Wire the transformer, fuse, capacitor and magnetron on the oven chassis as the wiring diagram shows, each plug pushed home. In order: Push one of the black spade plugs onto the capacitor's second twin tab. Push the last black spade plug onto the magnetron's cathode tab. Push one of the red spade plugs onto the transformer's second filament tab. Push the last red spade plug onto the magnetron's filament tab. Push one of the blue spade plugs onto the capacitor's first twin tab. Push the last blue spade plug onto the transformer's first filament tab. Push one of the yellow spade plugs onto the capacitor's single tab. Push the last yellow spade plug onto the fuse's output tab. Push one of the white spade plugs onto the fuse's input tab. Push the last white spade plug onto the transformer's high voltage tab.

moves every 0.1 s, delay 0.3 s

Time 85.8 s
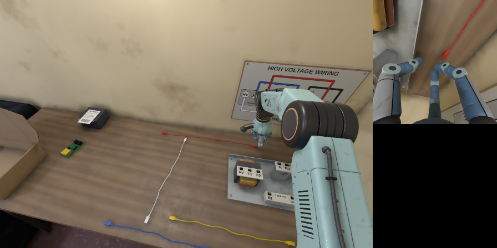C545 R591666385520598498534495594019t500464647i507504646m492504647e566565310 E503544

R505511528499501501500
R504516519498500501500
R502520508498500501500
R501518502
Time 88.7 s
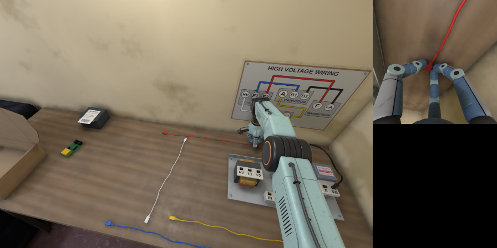C545 R593685398517598494534500594011t500473647i505502647m492503648e568602318 E503544

Rt500516493i480488485m524488483
Rt500530482i465480464m539479462
R500499499t500538474i459477447m545476444
R500494500m544477445
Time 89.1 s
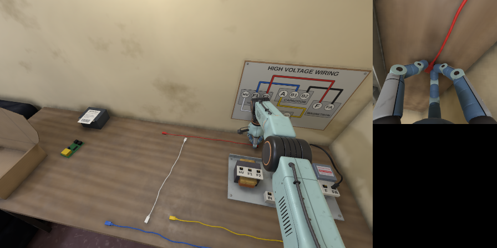C545 R593686397517598494534500594007t500477646i504502646m493502647e568602318 E503544

R500488501t500534477i461478452m542478449
R500485500t500529482i464480462m539480459
R500481499t500526486i467482468m536481465
R500481500
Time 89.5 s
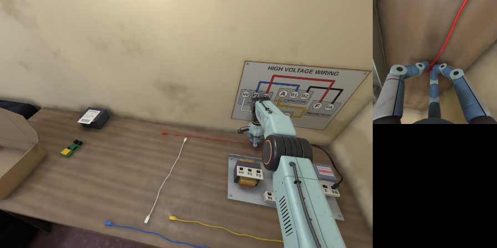C545 R593683397517598494534500594004t500479645i503501645m494501647e568600318 E503544

R500488500
Ri467482467
hold
hold
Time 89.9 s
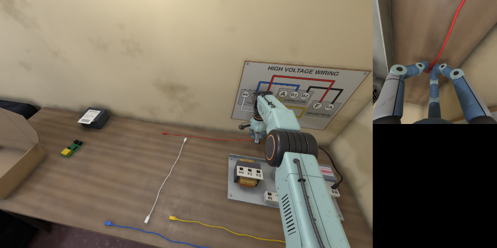C545 R593676397517598494534500594005t500479645i503501646m494501647e568595318 E503544

R498500501 B499500499
R494500504500499500500 B497500495
R490500507500498500500 B495500491
R490500507 B495500490
R493500504500499501500 B496500493
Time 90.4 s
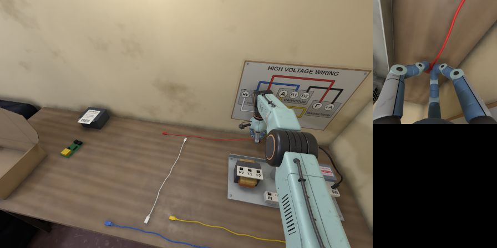C545 R592676398517598494533500594005t500479645i503501645m494501647e568596317 E503544

hold
R499500501
hold
hold
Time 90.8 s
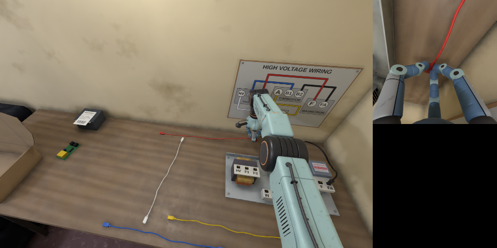C545 R589676400516598494531500595005t500479645i503501645m494501647e566603319 E503544

hold
R499490498501503502500
R499480495503506504500
R498479489505510505500t500528483i466481464m538480461
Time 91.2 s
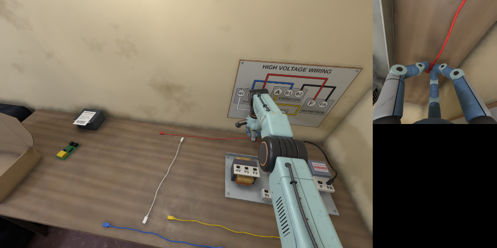C545 R589676400516599494531500595005t500479645i503501645m494501647e566603318 E503544

R496485485507513507500
R496488483508515507500t500528484
R496490483508516507500t500531480i463479458m540479455
R496492484509516506500t500531481m540479456
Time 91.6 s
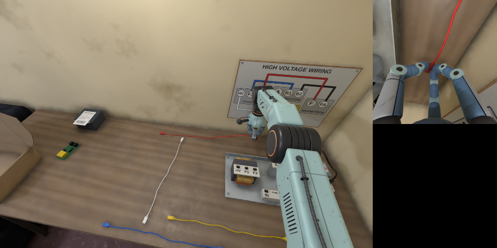C545 R588669397510600498542497591005t500479645i503501645m494501647e568580315 E503544

R496492484509515506500t500528484i466481465m537481462
R496493484508515505500t500526486i467482468m536481465
R496493485508516505500
R495493485508516505500i467482467
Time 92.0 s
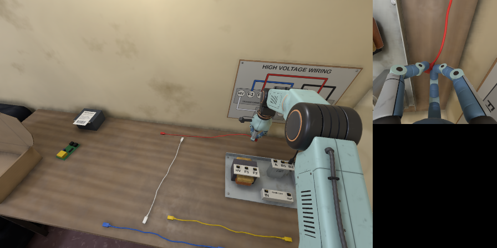C545 R586665390501599511563491577005t500479645i503501645m494501647e569561307 E503544

R495493485509516504500t500526485
R496494485509516504500
R496494485508515504500
R495494485508515503500
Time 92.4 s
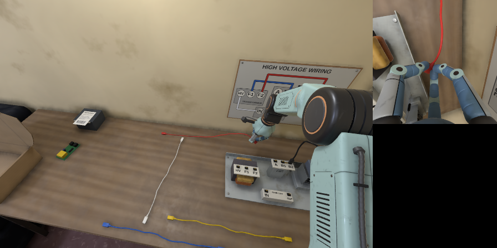C545 R584662384499597524580487558005t500479645i503501645m494501647e568549299 E503544

R495493485509516503500
R494492483511515502500
R493492481511514500500
R492492479512514499500
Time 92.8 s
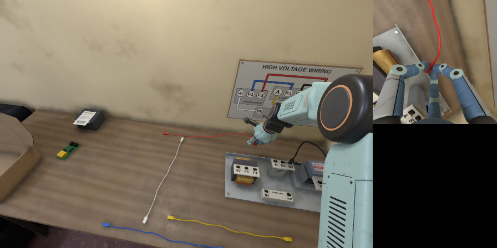C545 R582659378501593537592485535005t500479645i503501645m494501647e566540292 E503544

R492492478513513499500t500528484i466481465m538480462
R493492478514512499500t500526485i467482467m536481465
R494492479514512500500
R493493480513513502500
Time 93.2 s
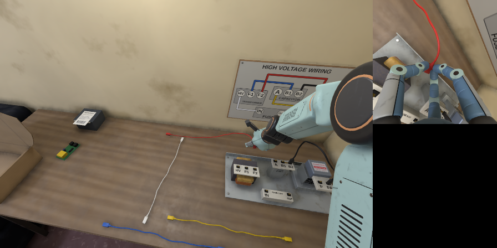C545 R579655370511585552598481511005t500479645i503501645m494501647e561532284 E503544

R493494481512514502500
R494494482512514502500
R494494481513513502500t500528484i466481465m538480462
R493494480514513501500
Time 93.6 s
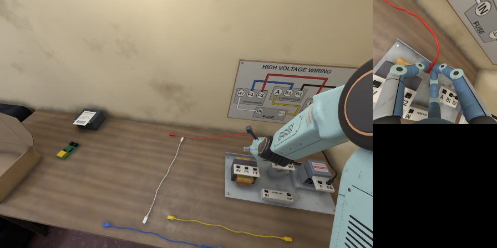C545 R576651361521573565598482488005t500479645i503501645m494501647e557528280 E503544

R492494479514512500500
R491495477515511499500t500531480i463479458m540479455
R492496477515511499500t500534477i460478451m543478448
R494501481513509498500t500536475i459477448m544477445
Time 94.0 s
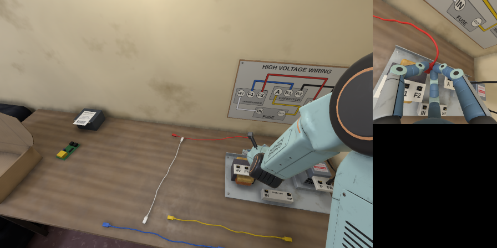C545 R574649353532562572594488468005t500479645i503501645m494501647e554528279 E503544

R497507485510507496500
R500513494506505496500t500535476
R502515502502503498500t500533478i461478452m542477449
R502510504t500529483i465480462m539480459
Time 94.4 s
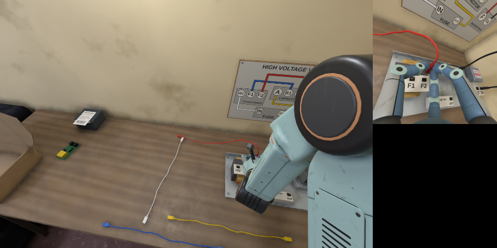C545 R571647344544545577588496452004t500479644i503501645m494501647e547532285 E503544

R501503501500501500500t500525486i468482468m536481465
hold
R500500500t500526486
hold
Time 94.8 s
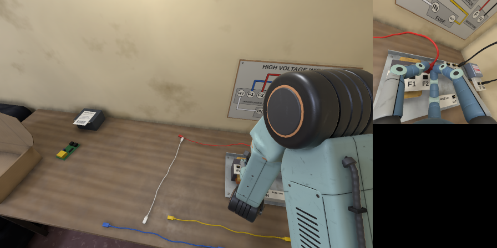C545 R572651343550539577585495447005t500479644i503501645m494501647e543540292 E503544

hold
R500501500
R502506497
R504511494
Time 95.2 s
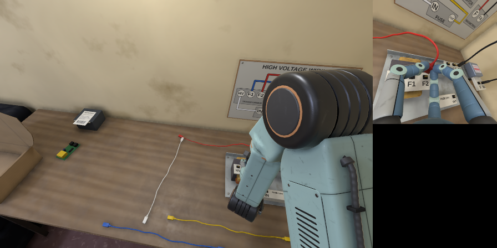C545 R572651343550539577585495447005t500479645i503501645m494501647e543540292 E503544

R505511497
R504509500
R503506502
R503505502
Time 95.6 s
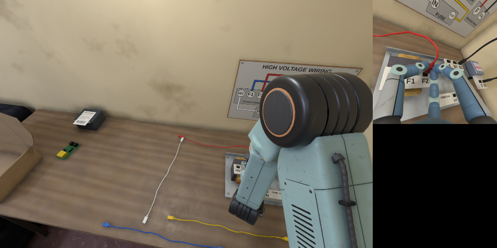C545 R573655342550539577585495447005t500479645i503501645m494501647e544543296 E503544

R502503501
R501503500
R499503499
R498503498t500530482i464480461m539480458
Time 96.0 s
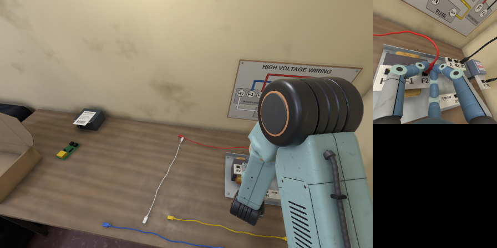C545 R575657342550539577585495447005t500479645i503501645m494501647e544546298 E503544

R498503498t500533479i461479455m542478452
Rt500536475i459477448m543477445
hold
hold
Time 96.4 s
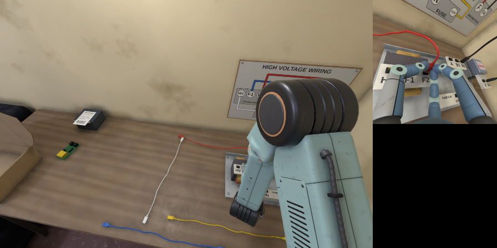C545 R574658342550539577585496447004t500479645i503501645m494501647e544547299 E503544

R500503499500501500500t500535476
R500505499500503500500
R499506499499504500500
R500508500498503500500
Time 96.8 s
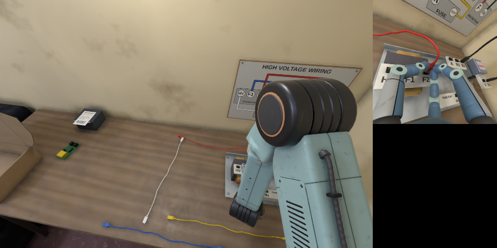C545 R574658342551538577584496447004t500479644i503501645m495501647e543547299 E503544

R500509500
R501510500498501500500
R501511501
R502512501
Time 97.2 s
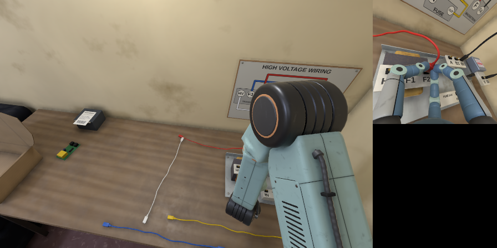C545 R574658342554538575582496443004t500480644i504502646m495502647e542548300 E503544

R502512501498500500500
R503511502t500532478i457476446
Rt500532479m541475446
R503509502
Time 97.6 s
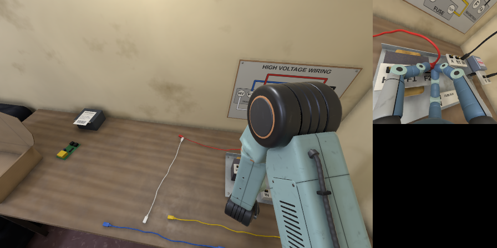C545 R574660342554538575582496443004t500482642i506503647m497503646e541550301 E503544

hold
hold
hold
R504509502
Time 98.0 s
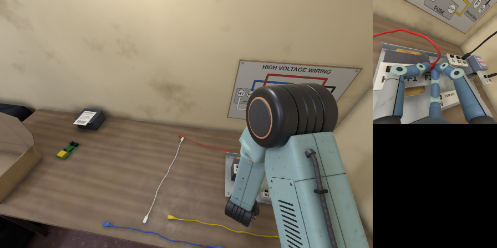C545 R574660342554538575582497443004t500482642i506503647m497503646e542550302 E503544

R504510502
R504511502
R504511503
R504512503
hold
Ri455476445
Rm538475448
